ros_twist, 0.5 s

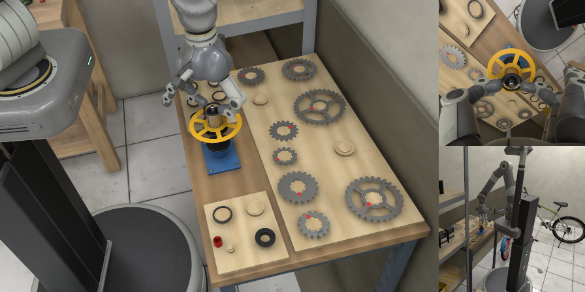R 428 20 958, 0 0 -100, -82 57 0, 32, tips 0 -29 158, 30 108 170, 0 25 160, -30 109 169. Base. Camera 507 -669 1567, -8 68 -73, 99 0 -11

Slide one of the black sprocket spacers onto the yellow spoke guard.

twist: {linear: {x: 0.001, y: -0.001, z: -0.019}, angular: {x: 0.00, y: 0.00, z: 0.00}}
gripper: {position: 0.017}
thumb: {thumb_x: 0.000, thumb_y: 0.000, thumb_z: 0.000}
index: {index_x: 0.000, index_y: 0.000, index_z: 0.000}
middle: {middle_x: 0.000, middle_y: 0.000, middle_z: 0.000}
ring: {ring_x: 0.000, ring_y: 0.000, ring_z: 0.000}
cmd_vel: {linear: {x: 0.000, y: 0.000}, angular: {z: 0.000}}
